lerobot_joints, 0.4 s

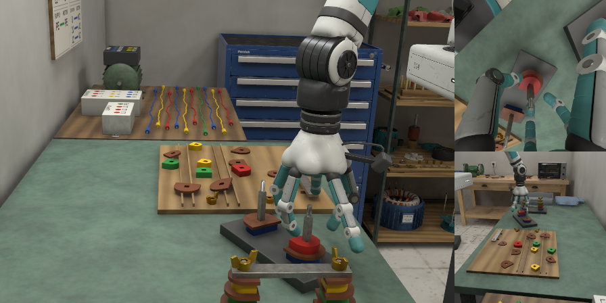R joints -36 40 110 2 28 34, 459 298 88, 1 2 -100, 100 1 1, 53, tips 0 -35 147, 113 -37 129, 20 28 147, -20 28 146, -111 -36 131. Torso joints 763. Base. Camera 671 1071 451, -9 -95 -31, -100 9 4
{"j1.pos": -36.3, "j2.pos": 40.3, "j3.pos": 110.4, "j4.pos": 1.6, "j5.pos": 27.9, "j6.pos": 34.2, "grip.pos": 33, "thumb_x.pos": 0.0, "thumb_y.pos": -34.6, "thumb_z.pos": 146.6, "index_x.pos": 113.0, "index_y.pos": -36.6, "index_z.pos": 129.1, "middle_x.pos": 20.0, "middle_y.pos": 27.7, "middle_z.pos": 146.6, "ring_x.pos": -19.8, "ring_y.pos": 27.9, "ring_z.pos": 146.2, "little_x.pos": -111.3, "little_y.pos": -36.2, "little_z.pos": 130.7, "t1.pos": 762.7, "forward.pos": 0.0, "left.pos": 0.0, "turn_left.pos": 0.0}

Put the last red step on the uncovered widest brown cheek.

{"j1.pos": -36.2, "j2.pos": 32.9, "j3.pos": 111.6, "j4.pos": 1.3, "j5.pos": 34.2, "j6.pos": 34.5, "grip.pos": 33, "thumb_x.pos": 0.0, "thumb_y.pos": -34.0, "thumb_z.pos": 146.6, "index_x.pos": 113.0, "index_y.pos": -36.5, "index_z.pos": 129.4, "middle_x.pos": 20.8, "middle_y.pos": 28.1, "middle_z.pos": 146.6, "ring_x.pos": -20.2, "ring_y.pos": 28.3, "ring_z.pos": 146.2, "little_x.pos": -113.2, "little_y.pos": -37.0, "little_z.pos": 129.1, "t1.pos": 762.5, "forward.pos": 0.0, "left.pos": 0.0, "turn_left.pos": 0.0}
